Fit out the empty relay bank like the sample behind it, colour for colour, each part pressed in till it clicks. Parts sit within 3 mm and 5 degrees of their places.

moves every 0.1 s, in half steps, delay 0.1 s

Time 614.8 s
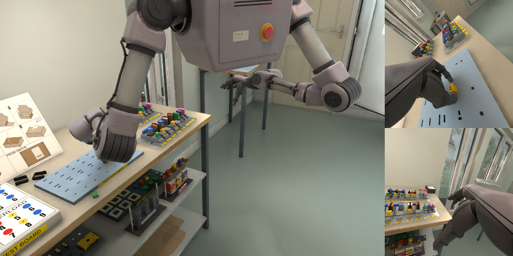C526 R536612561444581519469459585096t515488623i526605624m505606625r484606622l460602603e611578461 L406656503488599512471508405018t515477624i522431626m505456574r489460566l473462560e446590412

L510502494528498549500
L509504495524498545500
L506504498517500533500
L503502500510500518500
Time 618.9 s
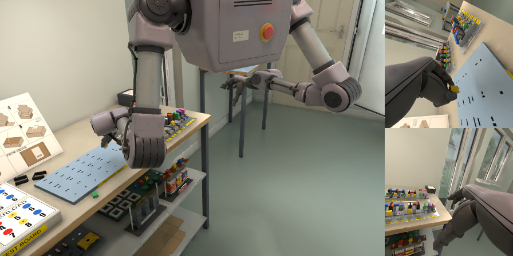C526 R536612561444581519469458585096t515488623i526605624m505606625r484606622l460602603e611578461 L403637512449582526478516404006t516472624i521446625m505457614r489460566l473462560e468596415

L471492577498472501500
L481508552498482501500
L492512525
L498506507501498502500
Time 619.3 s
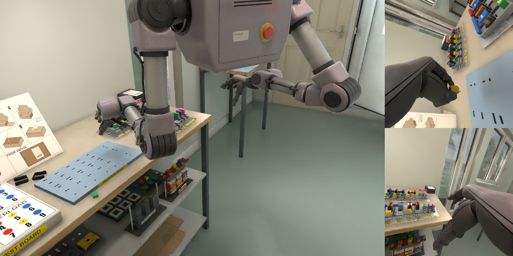C526 R536612561444581519469458585096t515488623i526605624m505606625r484606622l460602603e611578461 L397635526446582516494515401006t516472624i521446625m505457614r489460566l473462560e471600433

hold
hold
B500499499
B501493496
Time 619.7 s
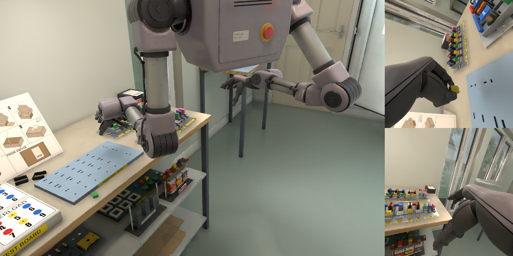C526 R536612561444581519469459585096t515488623i526605624m505606625r484606622l460602603e611578461 L397636526445582516494516401006t516472624i521446625m505457614r489460566l473462560e472600433

B501481489
B502467480
B502455473
B502445466
